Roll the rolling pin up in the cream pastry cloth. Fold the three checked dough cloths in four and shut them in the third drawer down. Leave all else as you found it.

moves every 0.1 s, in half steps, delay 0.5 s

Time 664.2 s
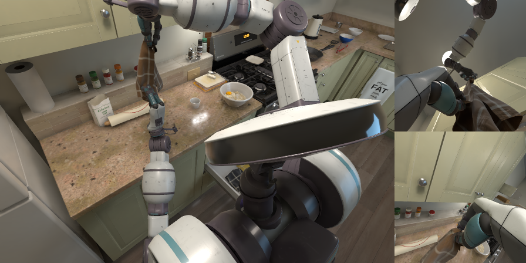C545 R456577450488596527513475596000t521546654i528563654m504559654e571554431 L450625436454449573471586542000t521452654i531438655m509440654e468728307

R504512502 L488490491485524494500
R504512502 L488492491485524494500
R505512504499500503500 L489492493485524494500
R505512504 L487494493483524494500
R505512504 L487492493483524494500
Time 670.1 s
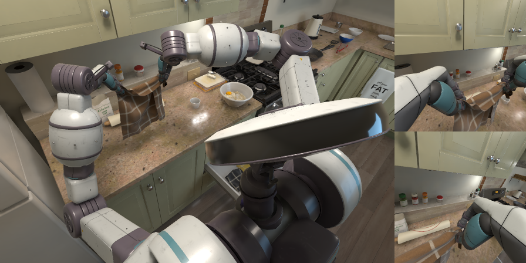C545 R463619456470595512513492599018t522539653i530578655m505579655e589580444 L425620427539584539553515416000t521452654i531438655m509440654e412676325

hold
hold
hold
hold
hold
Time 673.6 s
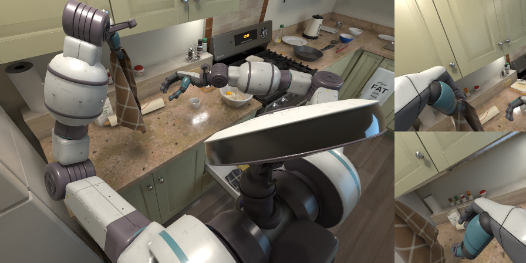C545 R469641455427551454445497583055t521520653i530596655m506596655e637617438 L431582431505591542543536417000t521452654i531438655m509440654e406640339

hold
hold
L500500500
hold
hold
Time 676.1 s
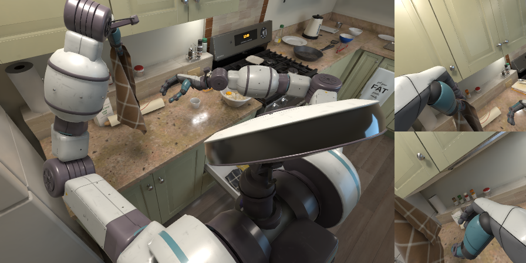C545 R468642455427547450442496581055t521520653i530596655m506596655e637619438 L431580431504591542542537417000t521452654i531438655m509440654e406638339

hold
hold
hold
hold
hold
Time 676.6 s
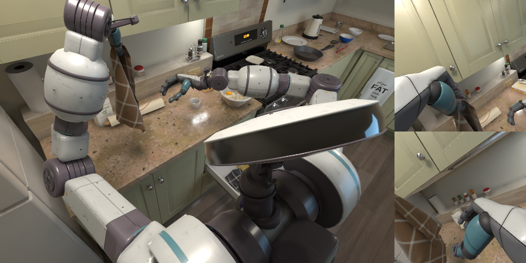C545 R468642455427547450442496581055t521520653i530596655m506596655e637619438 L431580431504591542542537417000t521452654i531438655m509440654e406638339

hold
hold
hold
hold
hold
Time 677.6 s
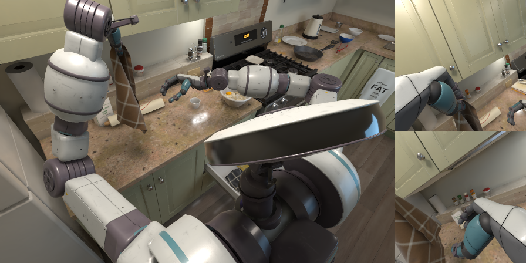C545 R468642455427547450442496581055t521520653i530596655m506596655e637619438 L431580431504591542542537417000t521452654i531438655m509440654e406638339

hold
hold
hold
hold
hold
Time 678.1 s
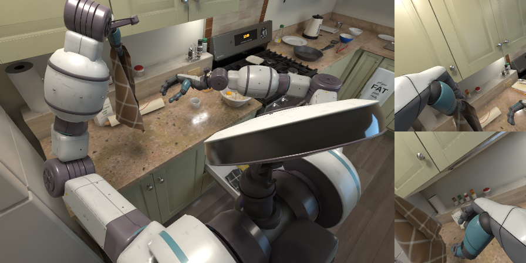C545 R468642455427547450442496581055t521520653i530596655m506596655e637619438 L431580431504591542542537417000t521452654i531438655m509440654e406638339

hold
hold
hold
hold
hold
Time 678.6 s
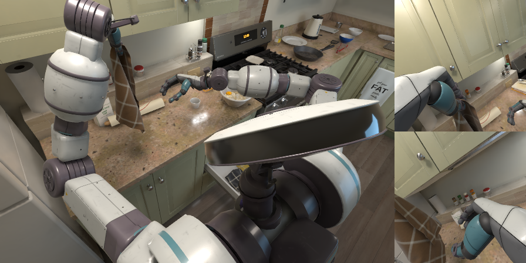C545 R468642455427547450442496581055t521520653i530596655m506596655e637619438 L431580431504591542542537417000t521452654i531438655m509440654e406638339

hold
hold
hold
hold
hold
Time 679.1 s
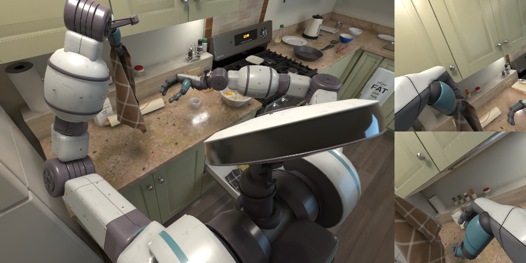C545 R468642455427547450442496581055t521520653i530596655m506596655e637619438 L431580431504591542542537417000t521452654i531438655m509440654e406638339

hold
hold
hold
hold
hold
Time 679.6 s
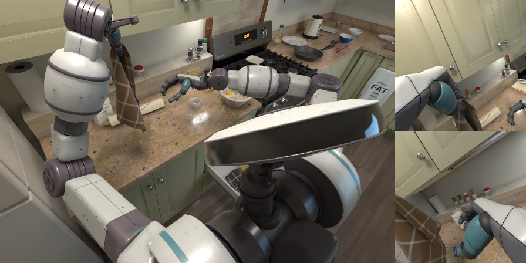C545 R468642455427547450442496581055t521520653i530596655m506596655e637619438 L431580431504591542542537417000t521452654i531438655m509440654e406638339

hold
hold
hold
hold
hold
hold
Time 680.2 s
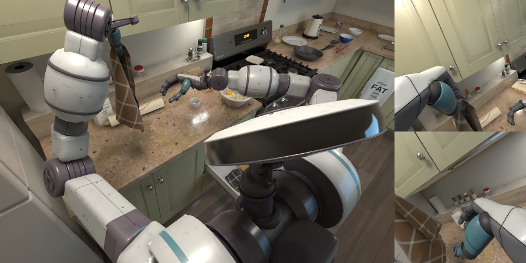C545 R468642455427547450442496581055t521520653i530596655m506596655e637619438 L431580431504591542542537417000t521452654i531438655m509440654e406638339

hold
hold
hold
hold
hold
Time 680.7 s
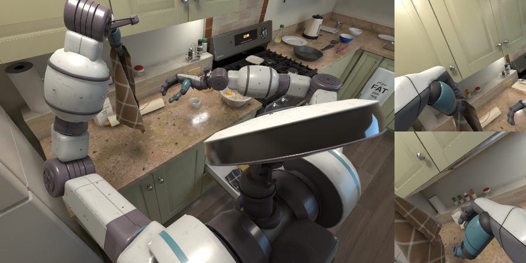C545 R468642455427547450442496581055t521520653i530596655m506596655e637619438 L431580431504591542542537417000t521452654i531438655m509440654e406638339

R499502498501502502500t500501500i500499500m500499500
R497504495499506503500t500505500i500495500m500495500
R498508492498510504500e505494497
R498510488498512504500t500505500i500495500m500495500e505498497
R493512483498514504500t500504500i500495500m500495500e502514499
R489512481497516506500t500504500i500495500e498532501
R486510480497518506500i500498500m500499500e497542502
R487510482497518506500t501513498i500492499m500496499
R486508483497518506500t500501500i500499500m500499500
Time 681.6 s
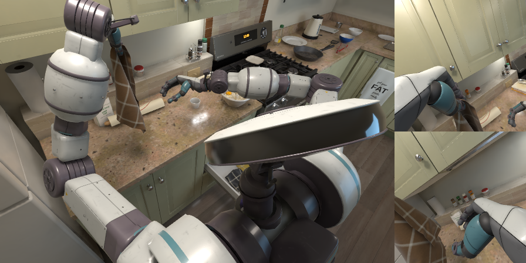C545 R468643453423545454447496585046t522525653i530591655m506591655e637618438 L431579431504591542542537417000t521452654i531438655m509440654e406638339

R485506481498518508500
R481508479498518508500
R478508478498518508500
R477508479497516506500
R478508478497516506500
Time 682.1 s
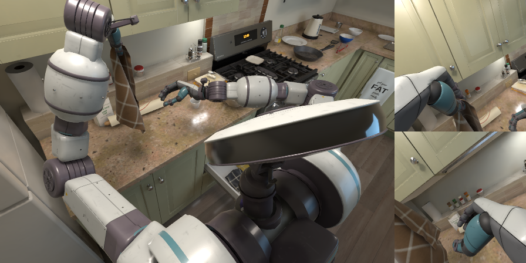C545 R464646449415539465461496592030t522534653i529584654m506586654e636628438 L431580431504591542542537417000t521452654i531438655m509440654e406638339

R477506479497518506500
R475506475497518506500
R473506476497518506500e451534511
R473506476498518508500e449532511
R472504475498516508500
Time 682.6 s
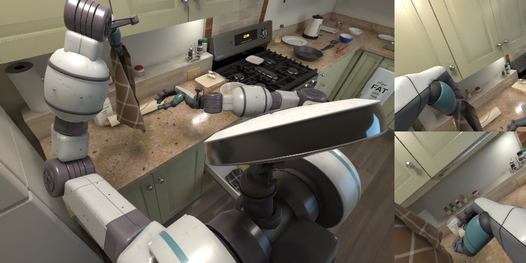C545 R459647444408533478476496597037t522529653i530586655m506586654e629639440 L431580431504591542542537417000t521452654i531438655m509440654e406638339

R471504473497516506500
R472504475497518506500e433554503
R470502476498516505500e431568496
R466504473498514504500e430576489
R463502475499510503500e429570488
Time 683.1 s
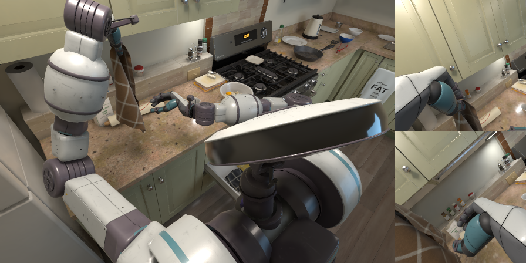C545 R452648439404526492491498600037t522529653i530586655m506586654e617648443 L431580431504591542542537417000t521452654i531438655m509440654e406638339

R461502476501508502500
R465504479501508502500
R471498485
R480502489501504502500
R490500494
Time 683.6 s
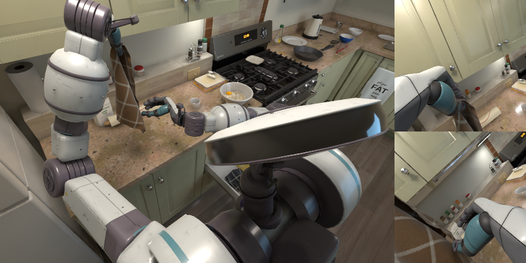C545 R444648433403522504504500600037t522529653i530586655m506586654e600664442 L431579431504591542542537417000t521452654i531438655m509440654e406638339

R498500497
hold
hold
hold
hold
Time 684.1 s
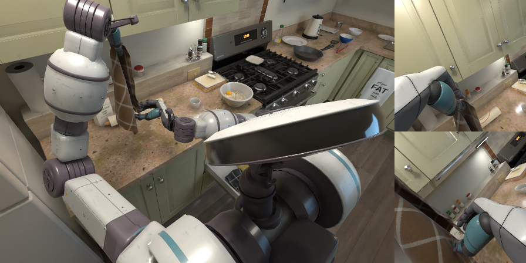C545 R438649429403521508508500600037t522529653i530586655m506586654e589670441 L431580431504591542542537417000t521452654i531438655m509440654e406638339

hold
hold
hold
hold
hold
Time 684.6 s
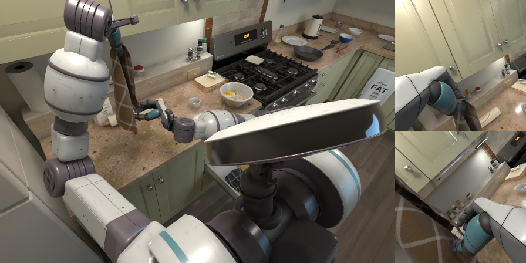C545 R438649429403521508508500600037t522529653i530586655m506586654e589670441 L431580431504591542542537417000t521452654i531438655m509440654e406638339

hold
hold
hold
hold
hold
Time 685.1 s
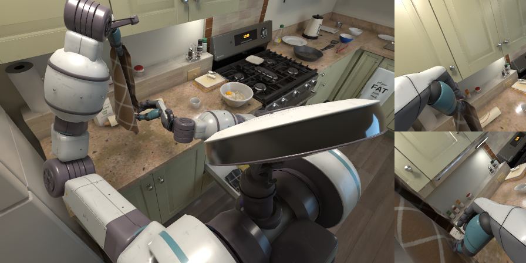C545 R438649429403521508508500600037t522529653i530586655m506586654e589670441 L431580431504591542542537417000t521452654i531438655m509440654e406638339

hold
hold
R497500502
R492500507
R488500511
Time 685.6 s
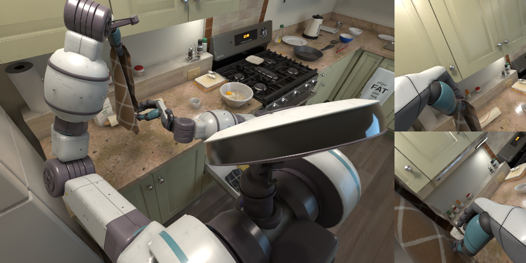C545 R438649429403521508508499600037t522529653i530586655m506586654e589670441 L431580431504591542542537417000t521452654i531438655m509440654e406638339

R487500514e492492502
R486500515e490492503
R486498512e490494503
R487502510e491498500
R492500509
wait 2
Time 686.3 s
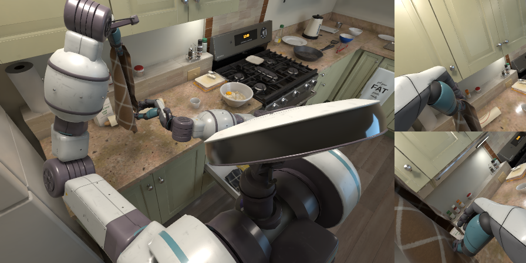C545 R435649432403521508508499600037t522529653i530586655m506586654e587669441 L431580431504591542542537417000t521452654i531438655m509440654e406638339

hold
hold
Rt500503500i500497500m500497500
Rt500505500i500495500m500495500
Rt500505500
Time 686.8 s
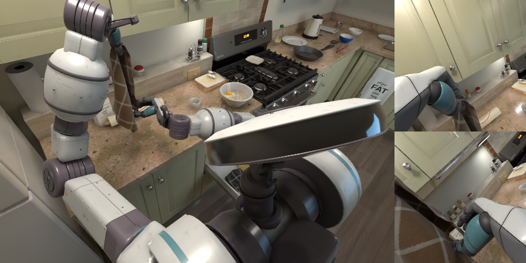C545 R433649434403521508508499600037t522529653i530586655m506586654e586669441 L431580431504591542542537417000t521452654i531438655m509440654e406638339

Rt500505500i500495500m500495500
Rt500504500i500495500m500495500
Rt500504500i500495500m500495500
Rt500505500i500495500m500495500
Rt500505500i500495500m500495500
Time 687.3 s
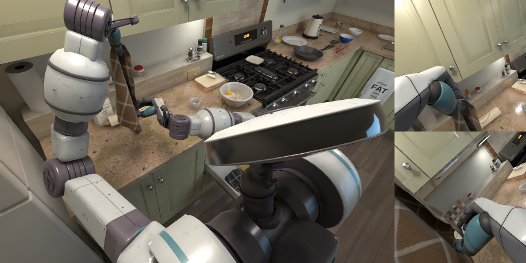C545 R433649434403521508508499600030t522532653i529583655m506583654e586668441 L431580431504591542542537417000t521452654i531438655m509440654e406638339

Rt499505500i500495500m500495500
Rt499505500i500495500m500495500
Rt500505500i500494500m500495500
Rt500505500i500494500m500495500
Rt500505500i500494500m500495500
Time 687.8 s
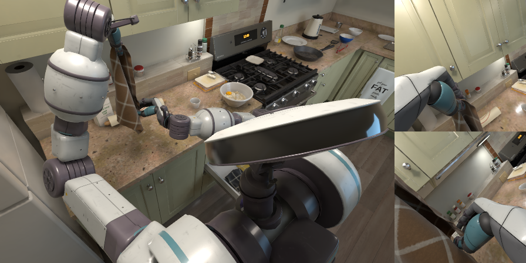C545 R433649434403521508508499600016t522539653i529576655m506576655e586668441 L431580431504591542542537417000t521452654i531438655m509440654e406638339

Rt500505500i500494500m500495500
Rt500505500i500494499m500495500
Rt500507500m500495500
Rt500507499m500499500
Rt502516495i500488496m500496498
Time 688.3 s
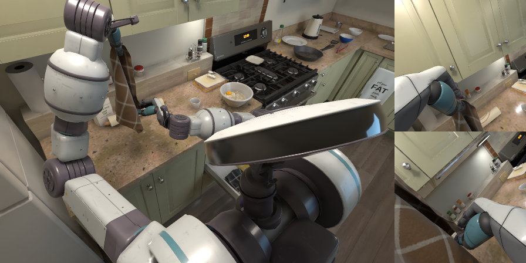C545 R433649434403521508508499600001t521546654i529567655m506568655e586669441 L431580431504591542542537417000t521452654i531438655m509440654e406638339

Rt504529488i499479492m500491495
Rt505539481i498472487m501487492
Rt505538482m501488493
hold
hold
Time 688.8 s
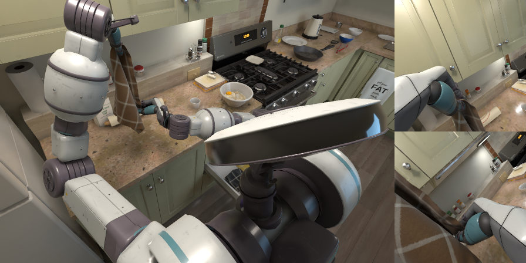C545 R433649434403521508508499600000t521549655i530565656m506564655e586668441 L431580431504591542542537417000t521452654i531438655m509440654e406638339

hold
hold
hold
hold
hold
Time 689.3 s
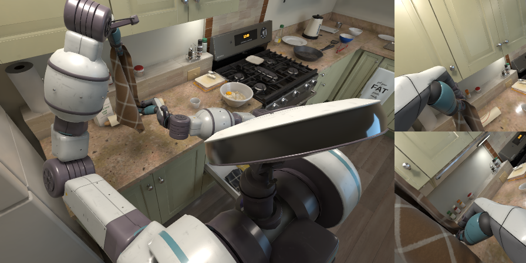C545 R433649434403521508508499600000t520551654i531563655m505561654e586668441 L431580431504591542542537417000t521452654i531438655m509440654e406638339

hold
hold
hold
hold
hold
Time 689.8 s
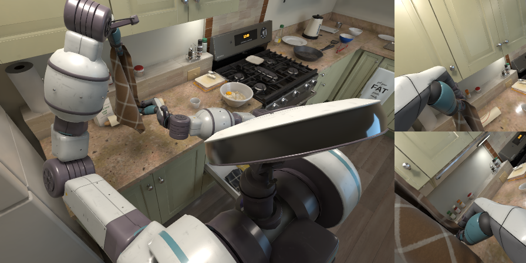C545 R433649434403521508508499600000t520551654i530563655m505561654e586668441 L431580431504591542542537417000t521452654i531438655m509440654e406638339

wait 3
R506498506499498498500 L499502498499500498500
R513496511500496496500 L496504498
R523494517500492491500 L494506497499498498500e493502492
R531492522500490488500 L494508497498498497500e487498485
R536490528501488486500 L493510495499498494500e483496478
R537490529503486485500 L492512493e483500475
R536490528502484483500 L492516493497500495500e489506481
R538490527500484484500 L492518493497500495500
R538490527500484484500 L493518495497500495500
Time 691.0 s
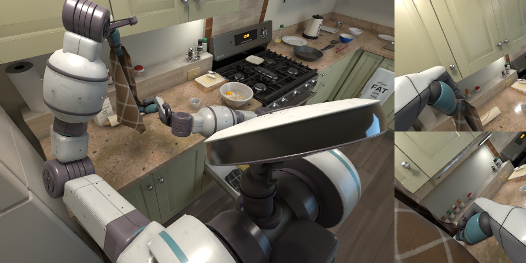C545 R436648436403525505505499600000t520551654i530563655m505561654e593664443 L430581430505591541543536417000t521452654i531438655m509440654e405638338

R535492526500484484500 L493520495497498495500
R533488525502486483500 L493520495499498494500
R533490522503486485500e546448499 L493520495499498494500
R531488519505486484500 L493522495499500494500
R531490519506488483500 L493524495497500495500
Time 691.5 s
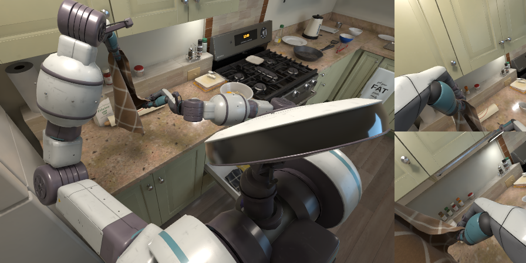C545 R446646443408538493492498600000t520552653i530563655m505561654e609651444 L429585429509591540545532417000t521452654i531438655m509440654e402640333

R530488520508488482500 L494526494498500492500
R529492518508488482500 L495528491498498492500e487514473
R529490518507490484500 L497532490498498492500e476508458
R528488514507490484500 L496530489499500494500e481510462
R528490514508488482500 L496534489498500492500e493526476
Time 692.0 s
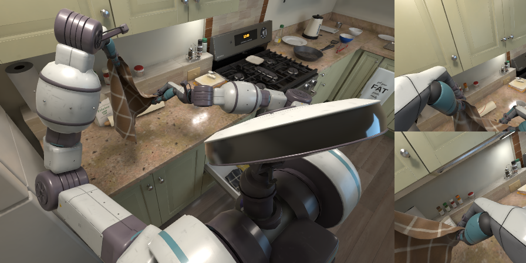C545 R455644448416551484479497598000t520552653i530563655m505561654e620639444 L427590427513591539547529417000t521452654i531438655m509440654e402645331

R528490514508488482500 L499532489498500492500e498530485
R527490515506488483500 L500536491498500492500
R527490512506488483500 L502538492498500492500
R526486509509488483500 L504536491498498492500
R526486506509490483500 L505538488498498492500
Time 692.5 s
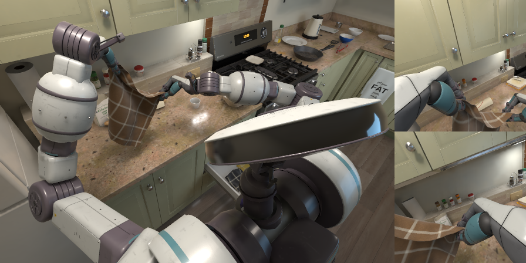C545 R463642452426564480470494595000t520552653i531563655m505561654e626630443 L426598425519591538550524417000t521452654i531438655m509440654e399650324

R528486505509490483500 L507540487498500492500
R530482504509490483500 L508542486498500492500
R532476500509490483500 L513546483496500493500
R536472495509490483500e515472494 L516550479496500493500
R538470490510490485500 L520550475496500493500
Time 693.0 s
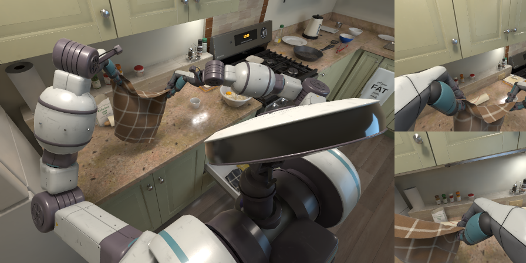C545 R470640455439576478459493591000t520553653i531563655m505561653e629625442 L427607422525590537552520417000t521452654i531438655m509440654e400658320

R538470486510492485500 L523550471496500493500
R536474482509492483500 L524546470496500493500
R533480481509492483500 L524542470496500493500
R529488474507492487500 L526532469494500494500e491512464
R528496468503494489500 L527526466495500496500e478494453
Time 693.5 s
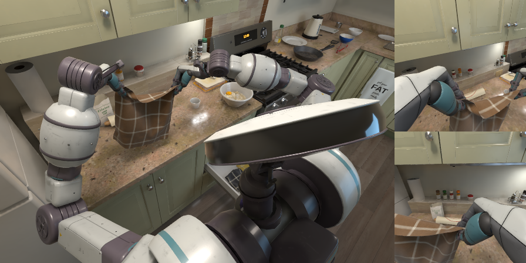C545 R478636456451585480451492587000t520553653i531563655m505561653e632621441 L430618419530589535553515417000t521452654i531438655m509440654e401667316

R531500462501496493500 L529516458496500498500e479492459
R534506458499496494500 L533516453495500496500e478490457
R536508454499498494500 L535512453495500496500e473480456
R536510454499498494500 L535512453495500498500e477482460
R532518459497498495500 L533514456494500497500e481484462
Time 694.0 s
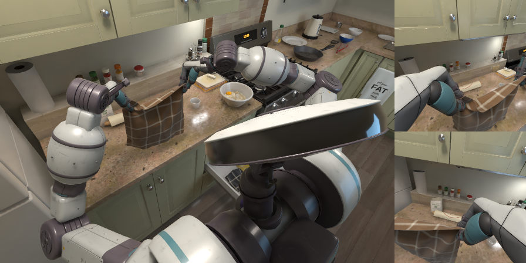C545 R489630450464592484444492582000t520553653i531564655m505561653e636616439 L437630410535588532554509416000t521452654i531438655m509440654e400674305

R526518465498498497500 L529514463e479478459
R521522472498498497500 L523522471496500498500e486490462
R517528477 L517530477e497510470
R512536481 L512538481
R513548486499500498500 L512548484
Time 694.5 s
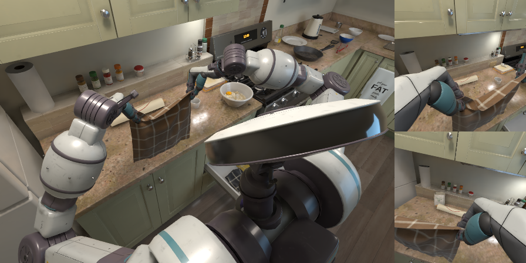C545 R498632439469594484442494581000t520553653i531564655m505561653e643616435 L446634398537588530555505416000t521452654i531438655m509440654e395671295

R509552488 L511552487
R507550492 L508550491
R503542494 L503542494
R502532496 L501532497
R500516500 L500516500
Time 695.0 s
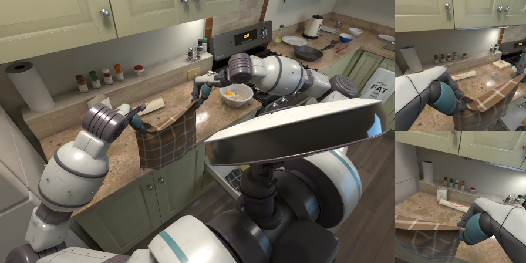C545 R502639433470594483441496581000t520553653i531564655m505561653e648617432 L451640391538588528555503417000t521452654i531438655m509440654e394672287

hold
hold
hold
hold
hold
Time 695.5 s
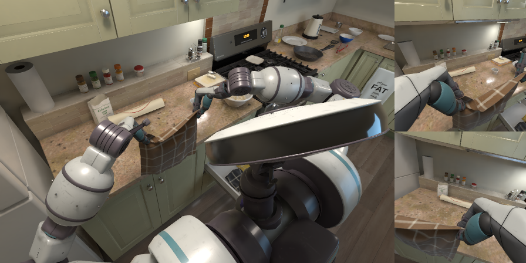C545 R504651430471594482441497581000t520553653i531564655m505561653e651620430 L453652389538588528555503416000t521452654i531438655m509440654e396679279

hold
hold
hold
hold
hold
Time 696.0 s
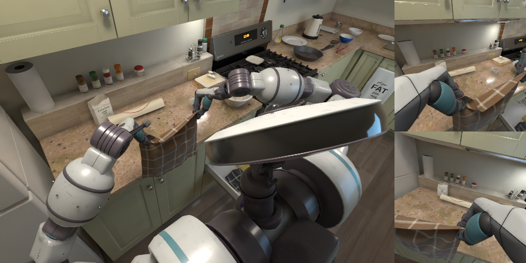C545 R504651430471594482441497581000t520553653i531564655m505561653e651620430 L453652389538588528555503416000t521452654i531438655m509440654e396679279

hold
hold
hold
hold
hold
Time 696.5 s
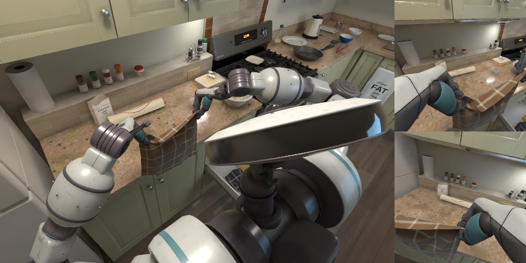C545 R504651430471594482441497581000t520553653i531564655m505561653e651620430 L453652389538588528555503416000t521452654i531438655m509440654e396679279

hold
R498508505 L496508505
R493514513 L490514510
R487522521 L484522516
R482526529 L480526521
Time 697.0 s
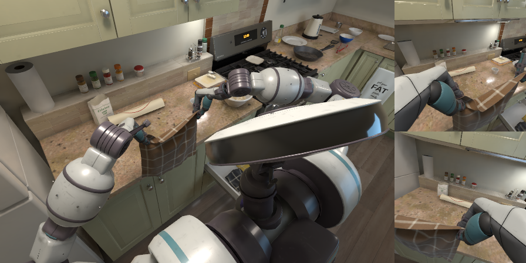C545 R504651430471594482441497581000t520553653i531564655m505561653e651620430 L453652389538588528555503416000t521452654i531438655m509440654e396679279

R479530535 L476530527
R476526539e482504513 L473526534
R472520539e477502516 L472520539
R468516541503502501500e473504518 L468516541
R467514544 L466512542503498501500
R467514544 L466514542
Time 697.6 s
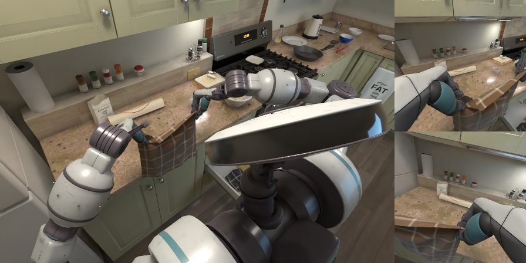C545 R502655434471594482441497581000t520553653i531564655m505561653e649622431 L450656392538588528555503416000t521452654i531438655m509440654e397681278

R467512544501500502500 L467512544
R469514543502500503500 L467514544503498501500
R469518543 L469518543
R469518543504502502500 L468520541
R469518543 L468520541502498503500
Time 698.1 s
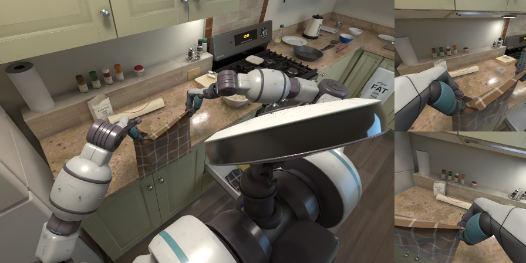C545 R493661446471594483441497581000t520553653i531564655m505561653e640624436 L442662403538588528555503416000t521452654i531438655m509440654e399684280

R470522540e473506513 L468522541504498502500
R472524539503500501500e470504512 L470522540
R470524540504502502500 L469524538503498501500
R472526539 L471524537
R472530539 L473528538503498501500
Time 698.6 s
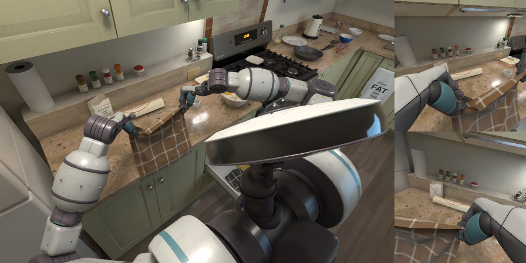C545 R486664456469594484442495581000t520553653i531564655m505561653e634626439 L434665413537588529555504417000t521452654i531438655m509440654e400684284

R472528536504500502500 L473528538
R472528536 L471530537504498502500
R474532535504502502500 L471532535504496502500
R474534535e474512508 L475534533
R475536533504502502500e474510508 L475536533504498502500
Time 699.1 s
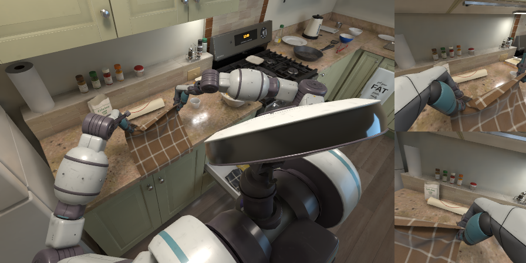C545 R477671468468594486442493581000t520553653i531564655m505561653e625629443 L425672425536588531556506417000t521452654i531438655m509440654e402686289

R476536534504502502500 L475538533504498502500
R477540532504502502500 L477542532e508508507
R477538532504502502500 L477540532504498502500
R478540531504502502500 L477540529
R479542528 L479544528503496501500
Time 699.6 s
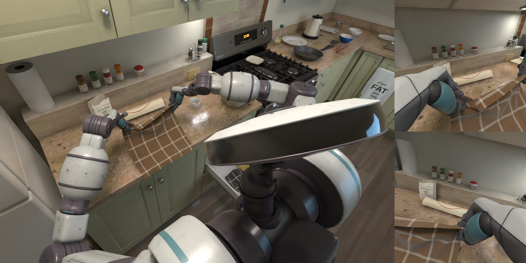C545 R470679477467594488443491582000t520553653i531564655m505561653e618633445 L418680434535588533557509418000t521452654i531438655m509440654e405689293

R481542527504502502500 L479542528503496501500
R482544524 L481544527504498502500
R482546524504500502500 L482544524
R483546523504500502500 L482546522503498501500
R484544521e479518500 L484544521503498501500
